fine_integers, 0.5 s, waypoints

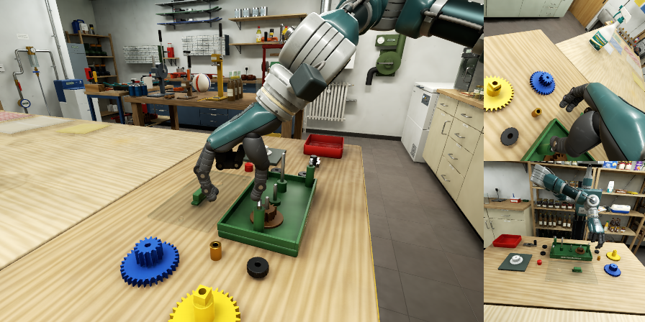R 525 22 102, 0 0 -100, 97 26 0, 51, tips 15 14 124, 24 80 125, 7 80 125, -10 40 66, -21 39 59. Base. Camera 383 331 290, 35 -86 -37, -93 -38 -1
52482,2160,10215,19078,24939,58,5091,1458,1383,12446,2376,7955,12532,661,7994,12521,-999,4009,6585,-2134,3872,5911,0,0,0

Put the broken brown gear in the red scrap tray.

49210,-4747,9309,21863,22544,-18,5083,1465,1360,12447,2373,7894,12532,671,8008,12516,-1004,4008,6572,-2110,3875,5929,0,3,4
